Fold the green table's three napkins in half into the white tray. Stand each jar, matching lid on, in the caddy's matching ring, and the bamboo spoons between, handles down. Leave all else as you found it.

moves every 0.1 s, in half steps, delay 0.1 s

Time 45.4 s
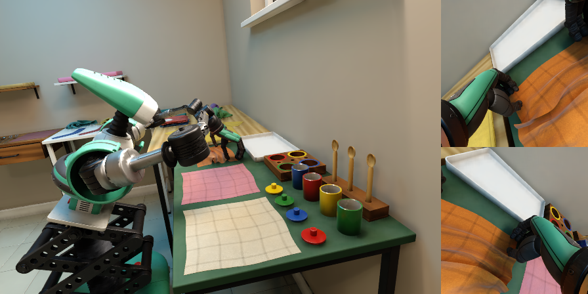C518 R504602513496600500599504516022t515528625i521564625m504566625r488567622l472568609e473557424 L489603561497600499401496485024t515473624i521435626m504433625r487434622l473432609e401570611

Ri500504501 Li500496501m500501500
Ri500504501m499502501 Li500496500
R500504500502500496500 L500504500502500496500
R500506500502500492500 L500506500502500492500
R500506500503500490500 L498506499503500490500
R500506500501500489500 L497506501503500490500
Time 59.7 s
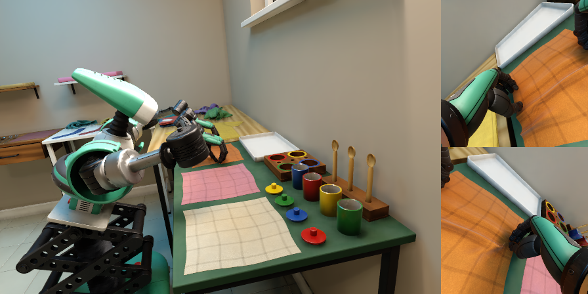C518 R488603511506600501599494516002t516541623i521558625m504559625r488554622l472556609e473557421 L476600559505600501401505485031t515476624i521430625m504430625r488429622l472428609e390572614

L500498500t500506500i500495500m500495500r500495500l500494500
L500498500501500498500t500501500i500499500m500499500r500499500l500499500
Rt499496501 Lt500506500i499495500m500495500r500495500l500494500
L500500500501500498500t500501500i499499500m500499500r500499500l500499500
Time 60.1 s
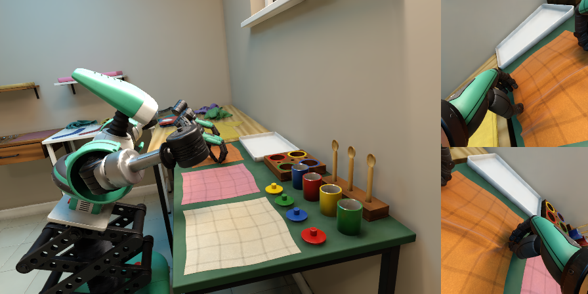C518 R488603511506600501599494516002t516541623i521558625m504558625r488554622l472556609e473557421 L477599559507600501401507485039t515480624i522426625m504425626r488425622l472423609e389572614

Lt500506500i500495500m500495500r500495500l500494500
L500504500t500510500i500491500m500491500r500491500l500491500
L500510500t500515500i500486500m500486500r500486500l500489499
L501518498
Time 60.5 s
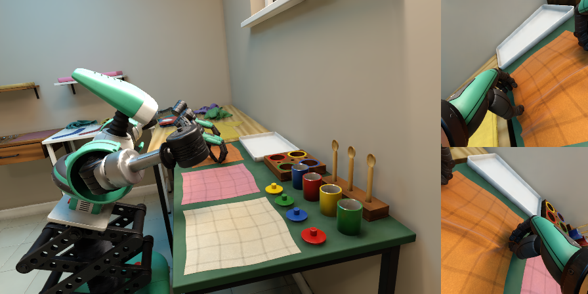C518 R488602511506600501599494516002t516541623i521558625m504559625r488554622l472556609e473557421 L477600559508600501401508485050t515485624i521421626m504420626r488420622l472417610e389572614

L501514498l501497499
L500506500i500498500l500498500
Ll500499500
Ll500499500
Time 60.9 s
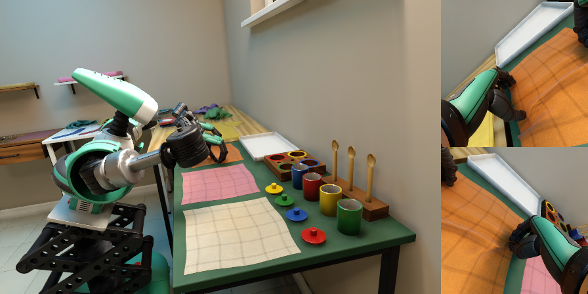C518 R488602511506600501599494516002t516541623i521558625m504558625r488554622l472556609e473557421 L477602559508600501401508485072t515497624i521410626m504409626r488409622l473409608e388573614

Ll500499500
L500502500
L500504500l500499500
L500506500
hold
L504506502
L508506502501500498500
